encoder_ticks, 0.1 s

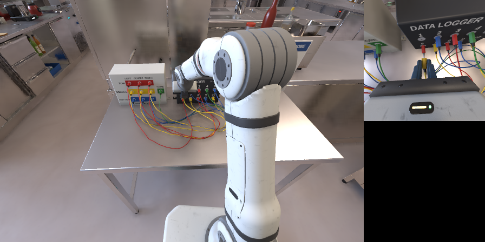R joints -19 22 102 -16 27 28, 656 178 114, 51 4 -86, 8 -100 0, 12. Torso joints 438. Base. Head 3 46. Camera 4 154 591, 70 4 -72, 5 -100 0
1829,2299,3212,1861,2353,2363,12,438,0,0,2048,2083,2568

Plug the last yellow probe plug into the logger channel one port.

1838,2331,3172,1886,2350,2316,0,438,0,0,2048,2083,2568
